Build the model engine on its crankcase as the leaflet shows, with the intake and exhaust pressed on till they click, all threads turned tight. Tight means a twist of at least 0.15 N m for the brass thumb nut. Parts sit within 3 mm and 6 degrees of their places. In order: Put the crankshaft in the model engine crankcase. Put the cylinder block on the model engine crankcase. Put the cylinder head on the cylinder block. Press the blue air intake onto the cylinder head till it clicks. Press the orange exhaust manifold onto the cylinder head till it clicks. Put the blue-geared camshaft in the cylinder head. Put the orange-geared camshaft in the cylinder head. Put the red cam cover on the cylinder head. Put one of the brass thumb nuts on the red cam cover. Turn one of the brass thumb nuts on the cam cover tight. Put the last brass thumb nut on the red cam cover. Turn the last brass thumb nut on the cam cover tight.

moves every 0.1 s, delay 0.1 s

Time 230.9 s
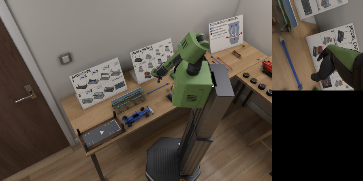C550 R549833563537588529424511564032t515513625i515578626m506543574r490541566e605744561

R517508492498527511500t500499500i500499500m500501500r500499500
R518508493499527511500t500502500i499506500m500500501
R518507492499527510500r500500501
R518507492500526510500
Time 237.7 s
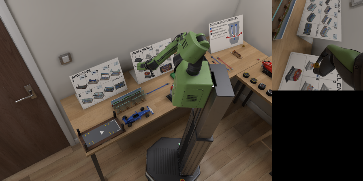C550 R515814572516572567401513509008t515532624i515565625m506545564r490542556e589738568

R490492500
R498498500501498500500
hold
hold
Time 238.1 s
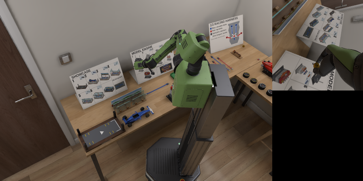C550 R510809572508566575402518494008t515532624i515565625m506545564r490542556e585733570

hold
hold
B499500499
B493500491
B481500477
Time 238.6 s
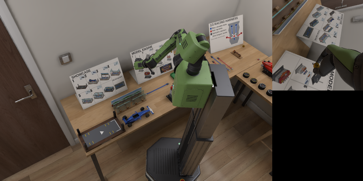C550 R510809572508566575402518494008t515532624i515565625m506545564r490542556e585733570

B468501460
R506498500500500501500 B457502446
B450503438
R503498499 B446503434
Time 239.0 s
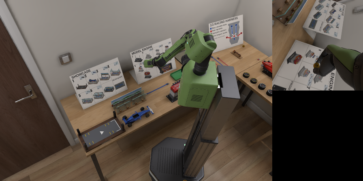C550 R537810579516566573402519505008t515532624i515565625m506545564r490542556e611733568

B446503434
B449503437
B455502444
B465502458
